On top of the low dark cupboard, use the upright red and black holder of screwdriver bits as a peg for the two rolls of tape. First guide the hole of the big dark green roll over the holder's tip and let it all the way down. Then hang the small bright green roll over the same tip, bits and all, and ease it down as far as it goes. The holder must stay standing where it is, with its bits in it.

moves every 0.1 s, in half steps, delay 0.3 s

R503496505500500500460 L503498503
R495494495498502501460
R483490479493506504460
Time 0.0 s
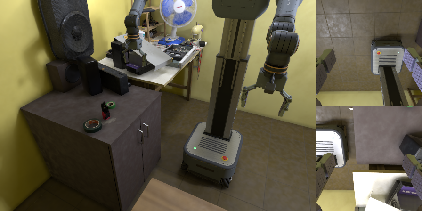C534 R462615535500600500410500543106e483522605 L587601401500600500410500543106e622556474

R464486454486510507500
R448482429481516512460 L502498500
R435480407478520515460
R429478397475522516469
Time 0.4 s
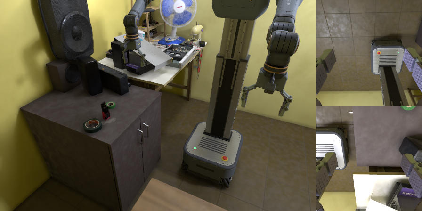C534 R460614532499600497411500545096e485529607 L587601401500600500410500543106e622556474

R426478392475522518500
R426476394474522520500
R424476394476522523500
R424474396476524523500
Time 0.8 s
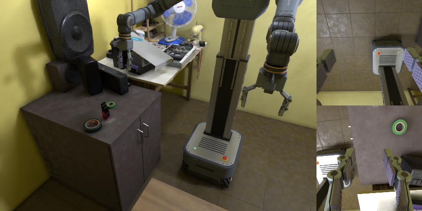C534 R448611516491598485417501555045e491551599 L587601401500600500410500543106e622556474

R424474396478524523500
R424474396477524525500
R424476400479522526500
R431476408479520524500
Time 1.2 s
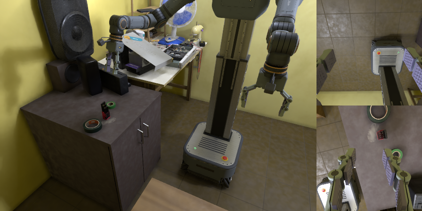C534 R434607497477594473425501566046e495562581 L587601401500600500410500543106e622556474

R443478425484516521500
R459482444488512515500
R475488467493508513500
hold
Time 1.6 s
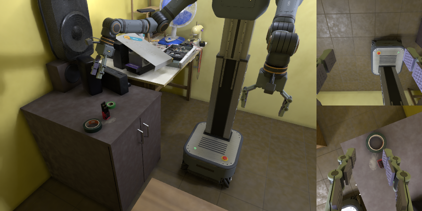C534 R421604479462586466434501575046e497563562 L587601401500600500410500543106e622556474

hold
hold
hold
hold
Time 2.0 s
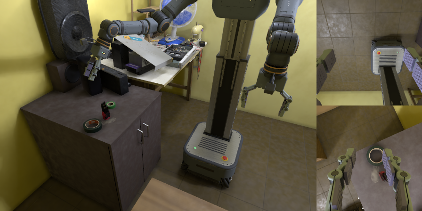C534 R417602473456582464437500578046e498561553 L587601401500600500410500543106e622556474

hold
R503496503
R505494503
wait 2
R503496503
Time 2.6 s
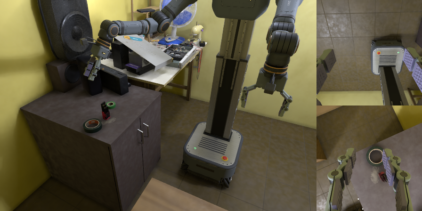C534 R416602473455582464437500578046e498561553 L587601401500600500410500543106e622556474

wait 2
R503498503 L503500503
R503504503e500504492 L503506503e499502496
R504514501e500514492 L503516503e499512496
R504526501e500526492 L503526503e499524496
R504536501e500536492 L504536501e499534496
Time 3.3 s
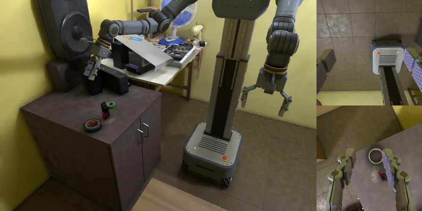C534 R417602474455582464437500578046e498561554 L587601401500600500410500543106e622556474

R502546500e500544492 L504546501e499540496
R504554501e502548492 L504556501e499546498
R504556501e502548492 L501558502e499546498
R503552503e502548492 L503554503e499546498
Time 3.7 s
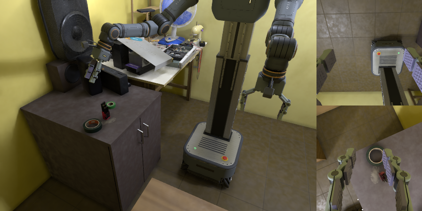C534 R417607474455582464437500578046e498565554 L587605401500600500410500543106e622560474

R503550503e500548492 L503552503e499546498
R503548503e500548492 L503550503e499546496
R503546503e500548494 L503548503e499544496
R504546501e500546492 L502548500e499544496
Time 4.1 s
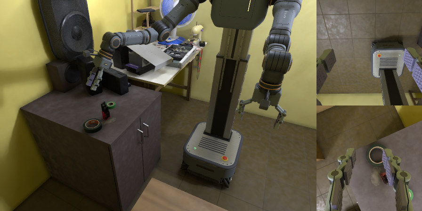C534 R417617474455582464437500578046e498575554 L587616401500600500410500543106e622569474

R502544500e500546492 L502546500e499544496
R502548500e500548492 L502548500e499546496
R503550503e500550494 L503550503e499548498
R503548503e500548494 L503548503e499546498
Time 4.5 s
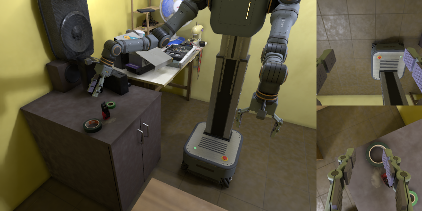C534 R417626474455582464437500578046e499584554 L587625401500600500410500543106e622579474

R503544503e500546494 L503546503e499544498
R502544500e500546492 L503548503e499544496
R504546501e500546492 L502548500e499544496
R504548501e500548492 L502550500e499544496
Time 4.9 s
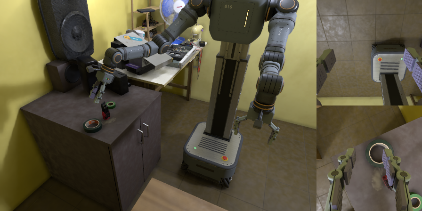C534 R417635474455582464437500578046e499593554 L587634401500600500410500543106e622588474

R504548501e500548494 L502548500e499544496
R503546503e500548494 L503546503e499546498
R501544502e500546494 L503546503e499546498
R501546502e500546494 L503548503e499546498
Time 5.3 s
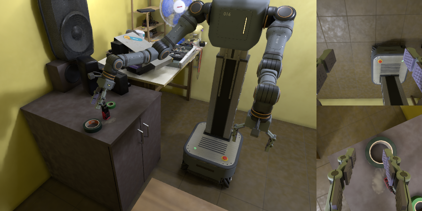C534 R417644474455582464437500578046e498601554 L587643401500600500410500543106e622596474

R502546500e500546492 L503548503e499544498
R504546501e500546494 L502548500e499544498
R504546501e500546494 L502548500e499544496
R504546501e500548494 L502546500e499544496
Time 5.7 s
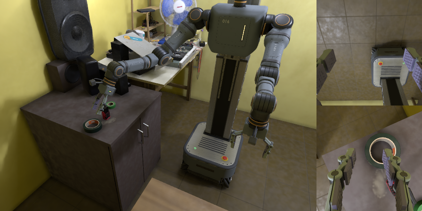C534 R417653474455582464437500578046e498610554 L587652401500600500410500543106e622605474

R501546502e500548494 L501546502e499546498
R502542500e500548494 L501542502e499546498
R501534502e497546495 L503536503e499544496
R504522501e499534496 L504526501e499532496
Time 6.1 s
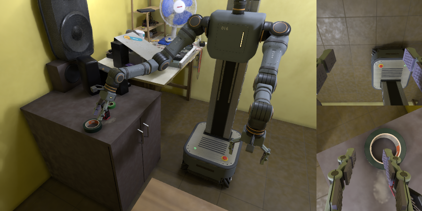C534 R417662474455582464437500578046e498619554 L587661401500600500410500543106e622614474

R503512503e499518496 L504514501e499516496
hold
hold
hold
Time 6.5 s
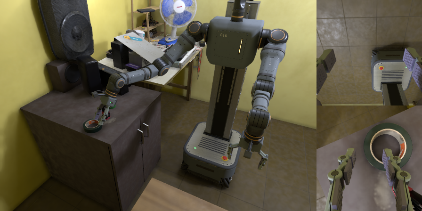C534 R417669474455582464437500578046e498628554 L587668401500600500410500543106e622623474

R493514494
R485528486
R480540480
R480538480
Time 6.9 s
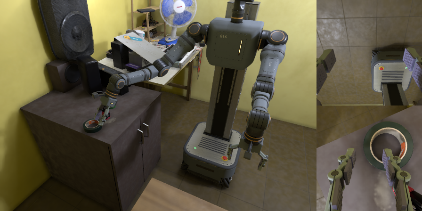C534 R417670474455582464437500578046e498628554 L587668401500600500410500543106e622623474

R485532486
R490520489
R497510495
R500502500500500500500
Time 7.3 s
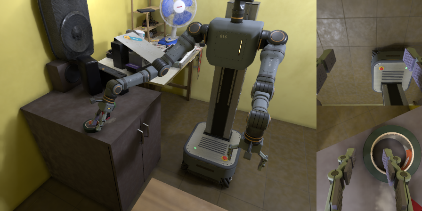C534 R413677470455582464437500578046e498625547 L587668401500600500410500543106e622623474

hold
hold
hold
R504496501500500500469
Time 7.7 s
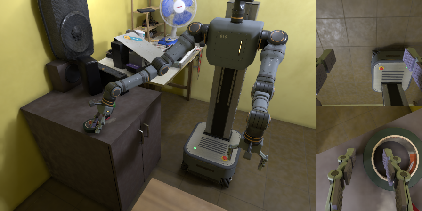C534 R412679469455582464437500578046e498621543 L587668401500600500410500543106e622623474

hold
hold
hold
hold
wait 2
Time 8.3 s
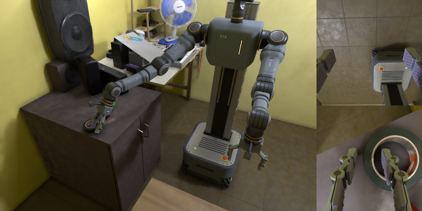C534 R412679469456582464437500578035e498621543 L587668401500600500410500543106e622623474

hold
R503496503500500500495
hold
hold
hold
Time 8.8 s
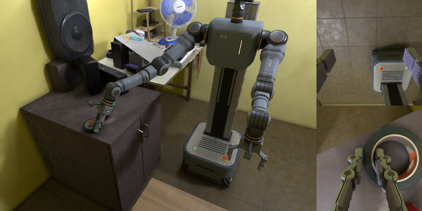C534 R412679469456582464437500578019e498621543 L587668401500600500410500543106e622623474

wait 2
R503474503
R503448503
R505410505
R508384510
R517374523500494500500
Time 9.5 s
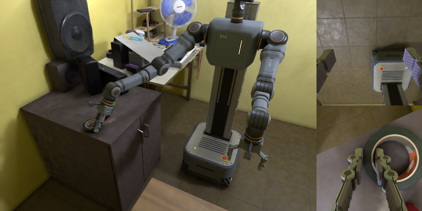C534 R412678469456582464437500578019e498621544 L587668401500600500410500543106e622623474

R531382539500488500500
R548410562500480500500
R562440580498474500500
R570468590500472500500
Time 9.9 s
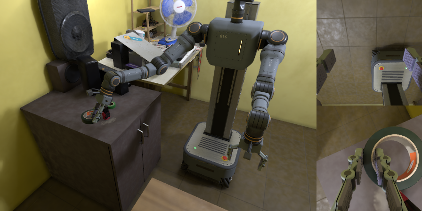C534 R413661471456582464437500578019e496622548 L587668401500600500410500543106e622623474

R572486591500470498500
R560502571500476498500
R541512548501482496500 L502498500
R523512522
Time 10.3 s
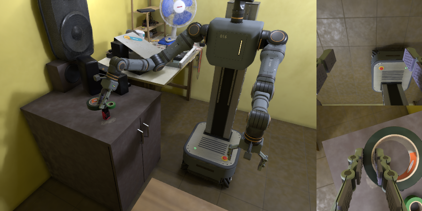C534 R422649483460581458427500569019e491625570 L587668401500600500410500543106e622623474

R510506509
hold
hold
L503498503
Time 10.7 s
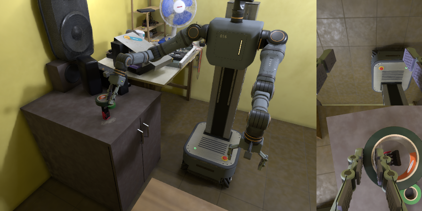C534 R430650493466582454420500560019e488619589 L587668401500600500410500543106e622623474

R501500502
R501516504501500502500
R499536504
R499556504
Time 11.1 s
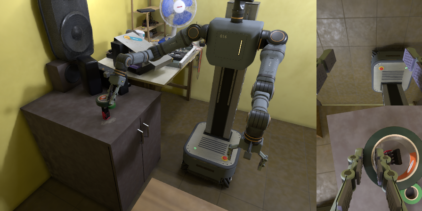C534 R430650493467582454420501560019e488619590 L587668401500600500410500543106e622623474

R500566502
R501572502
R503574503
R503568503
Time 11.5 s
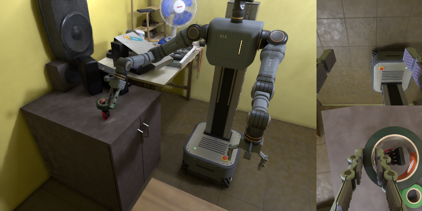C534 R429658493466582454420500559019e489621589 L587668401500600500410500543106e622623474

R504560501
R502548500
R502538500
R501526502
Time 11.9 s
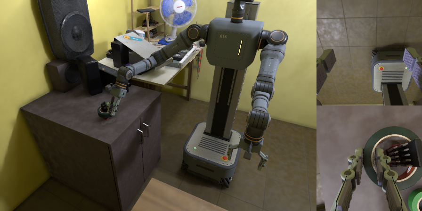C534 R429671493466582454420500559019e493627588 L587668401500600500410500543106e622623474

R503518503
R503508503500498500500
hold
hold
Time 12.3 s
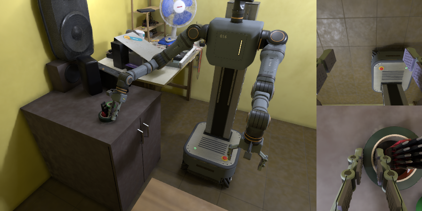C534 R429678493466582454420500560019e496631586 L587668401500600500410500543106e622623474

hold
R501500502500500500510
R501500502500500500508
hold
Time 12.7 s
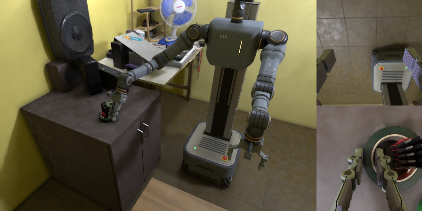C534 R429679493466582454419500559018e496631586 L587668401500600500410500543106e622623474

hold
R502492500
R502476500
R502452500
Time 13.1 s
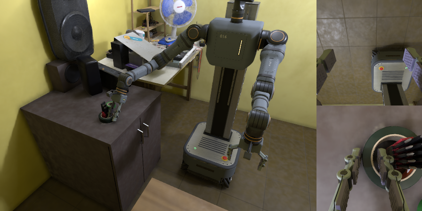C534 R429679493467582454419500559026e496631586 L587668401500600500410500543106e622623474

R502418500
R503394503
R512384509
R523394516
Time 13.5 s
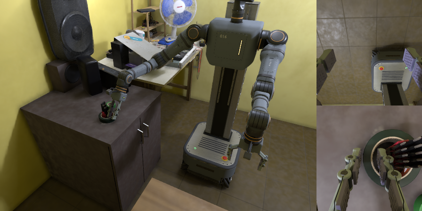C534 R429675493467582454419500559027e495630587 L587668401500600500410500543106e622623474

R530420520
R528446520500500500500
R521472514
hold
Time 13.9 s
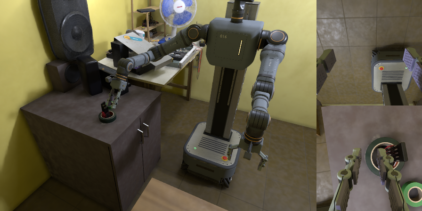C534 R431656495466582454419500559027e489620592 L587668401500600500410500543106e622623474

hold
hold
R499498510507488496540
R497500518515474491540
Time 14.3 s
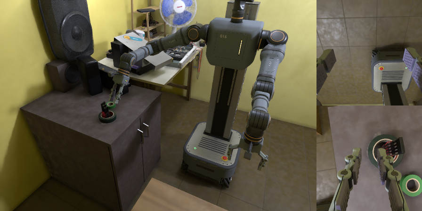C534 R434651497466582454419500559027e486611598 L587668401500600500410500543106e622623474

R494502531524452488540
R491504541533436486540
R490504549541424486540
R491506549544420489530
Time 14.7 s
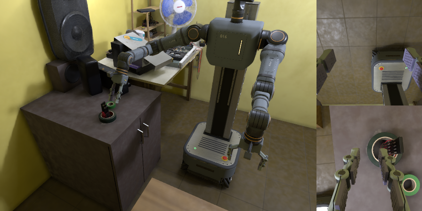C534 R434652499473586456414499551037e486611597 L587668401500600500410500543106e622623474

R493506550547418495500
R491506549549420502500
R489504551549420509500
R487504552548420512500
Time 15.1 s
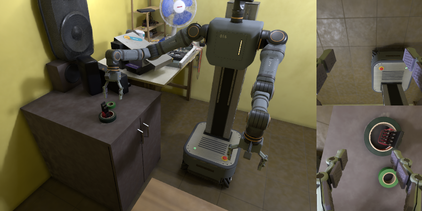C534 R431653507497596471400500508078e485615585 L587668401500600500410500543106e622623474

R484506554546420520500
R482512553543420525500
R483522551540422531500
R481532551535424534500
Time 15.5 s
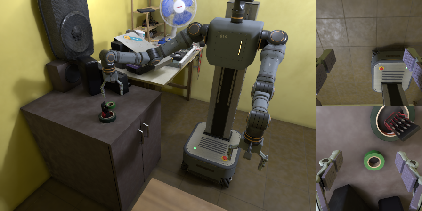C534 R428654515500600499409500459086e486617571 L587668401500600500410500543106e622623474

R483550543527434532500
R487562534520446526500
R495562521513466516500
R498550510
